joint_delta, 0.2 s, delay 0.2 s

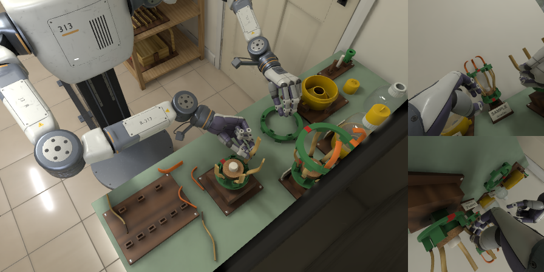R joints 73 1 -95 88 4 -56 -28, 612 189 130, 100 -2 -8, -2 88 -47, 2, tips 14 38 124, 24 55 126, 6 55 125, -10 43 56, -22 41 51. L joints -6 74 -9 112 -46 -9 124, 578 361 152, 71 -29 -65, -66 6 -75, 16, tips 15 -31 124, 24 -63 126, 6 -62 125, -10 -40 66, -21 -39 60. Torso joints 637. Base. Camera 836 -132 812, -43 32 -85, 60 80 0

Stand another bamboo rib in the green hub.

R500500500500501500500516t501493500i500508500m500508499r500497505l500497504 L500500500500500500500499t499500499i500500500m500500500r500500499l499500499 B500500500
